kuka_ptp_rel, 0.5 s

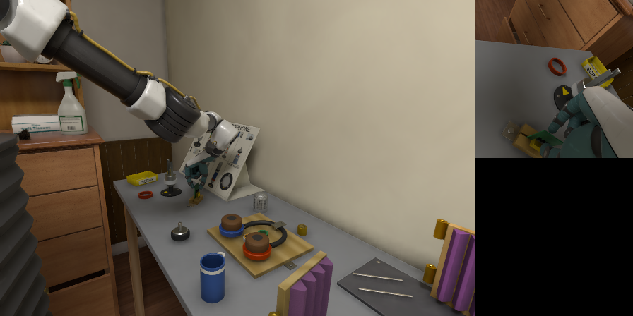R joints 16 52 56 87 -80 -86, 378 -546 61, 0 0 -100, 57 82 0, 5, tips 15 33 124, 16 63 124, 6 44 73, -10 40 65, -21 39 59. Torso joints 442. Base. Camera -495 -395 402, 91 -32 -26, -33 -95 2

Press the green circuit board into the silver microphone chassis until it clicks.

PTP_REL {A1 0.04, A2 -0.02, A3 -0.05, A4 -0.03, A5 -0.02, A6 -0.02}
GRIP(0.7)
SET_thumb({thumb_x 0.1, thumb_y 6.6, thumb_z 0.0})
SET_index({index_x 0.8, index_y -5.0, index_z 0.4})
SET_middle({middle_x 0.1, middle_y -0.9, middle_z 0.2})
SET_ring({ring_x 0.1, ring_y 0.0, ring_z 1.1})
SET_little({little_x -0.2, little_y 0.0, little_z -0.3})
